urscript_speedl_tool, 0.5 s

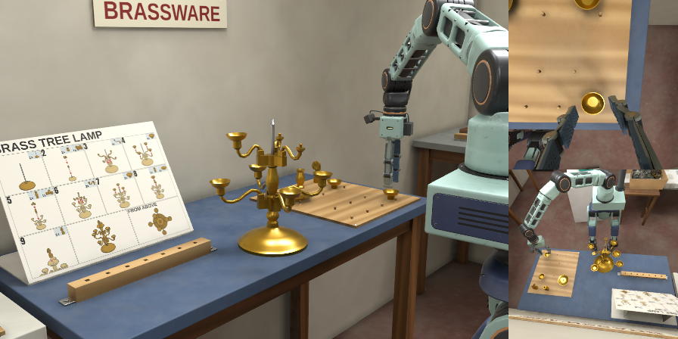R 395 395 1548, 0 100 0, 47 0 88, 60. Base. Camera 460, 0 23 97, 100 1 0

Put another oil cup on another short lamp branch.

speedl(in_tool([-0.001, -0.001, 0.057, 0.00, 0.02, 0.00]), a=5)
rq_move(143)
set_base([0.000, 0.000, 0.000])
